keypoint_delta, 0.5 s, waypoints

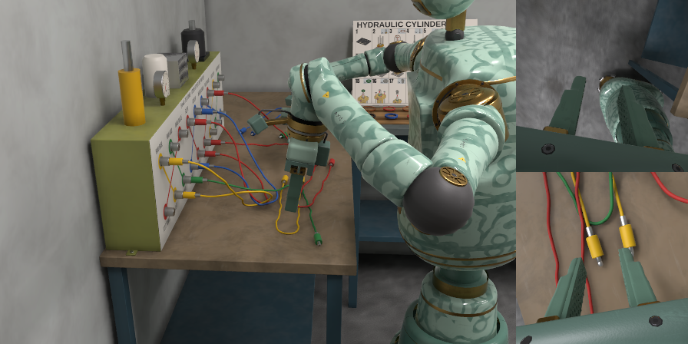R 98 669 1759, -10 90 -43, -98 -1 21, 34. L 45 473 999, -18 98 2, 11 0 99, 33. Base. Camera 1586, -1 39 92, 100 3 0

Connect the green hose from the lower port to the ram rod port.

R508505511509501503508501494 L500500500 B500500500
